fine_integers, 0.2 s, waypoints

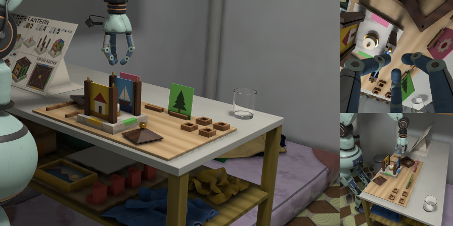R 479 64 973, 0 -1 -100, 100 -1 0, 21, tips 0 -19 146, 16 9 146, -17 9 146. Base. Camera -636 -1018 1298, 76 58 -30, 62 -78 4
47950,6418,97297,22288,22020,-189,2137,0,-1856,14612,1612,906,14626,-1653,939,14629,0,0,0

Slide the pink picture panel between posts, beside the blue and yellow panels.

52654,8400,96697,22359,22058,-135,2143,0,-1862,14610,1628,904,14622,-1668,939,14625,4,0,0
